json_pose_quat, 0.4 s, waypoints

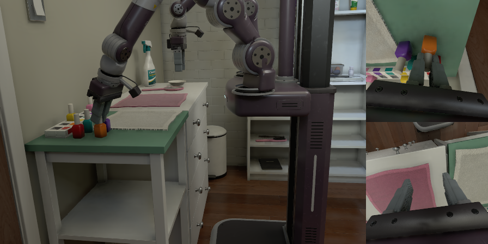R 339 -109 962, 0 0 -100, 0 100 0, 60. L 520 315 859, 40 -15 -90, 34 94 0, 16. Base. Camera 106 1227 1086, 16 -95 -25, -99 -16 -4
{"right": {"position": [0.339, -0.109, 0.962], "rotation": [0.000, 0.001, -1.000, 0.001], "gripper": 0.060}, "left": {"position": [0.520, 0.315, 0.859], "rotation": [0.217, 0.169, 0.961, -0.038], "gripper": 0.016}, "base": [0.000, 0.000, 0.000]}

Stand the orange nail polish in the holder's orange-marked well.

{"left": {"position": [0.519, 0.314, 0.886], "rotation": [0.216, 0.165, 0.962, -0.033], "gripper": 0.009}}
